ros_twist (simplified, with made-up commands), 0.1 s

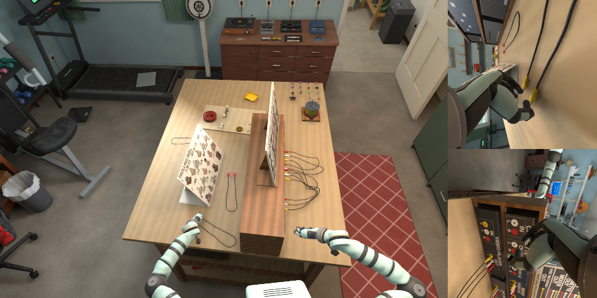R 510 -198 218, 70 0 -71, 0 100 0, 10, tips 15 24 91, 14 56 92, 5 37 62. L 679 344 23, 34 45 -82, -80 60 0, 10, tips 15 -24 90, 14 -56 92, 6 -37 62. Base. Camera -5 111 1413, 65 3 -76, -3 -100 -6

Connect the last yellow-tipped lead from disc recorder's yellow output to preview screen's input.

right_twist: {linear: {x: 0.000, y: 0.000, z: 0.000}, angular: {x: 0.00, y: 0.00, z: 0.00}}
right_gripper: {position: 0.010}
right_thumb: {thumb_x: 0.000, thumb_y: 0.000, thumb_z: 0.000}
right_index: {index_x: 0.000, index_y: 0.000, index_z: 0.000}
right_middle: {middle_x: 0.000, middle_y: 0.000, middle_z: 0.000}
left_twist: {linear: {x: -0.003, y: 0.006, z: -0.063}, angular: {x: 0.00, y: 0.00, z: 0.00}}
left_gripper: {position: 0.010}
left_thumb: {thumb_x: 0.000, thumb_y: 0.000, thumb_z: 0.000}
left_index: {index_x: 0.000, index_y: 0.000, index_z: 0.000}
left_middle: {middle_x: 0.000, middle_y: 0.000, middle_z: 0.000}
cmd_vel: {linear: {x: 0.000, y: 0.000}, angular: {z: 0.00}}
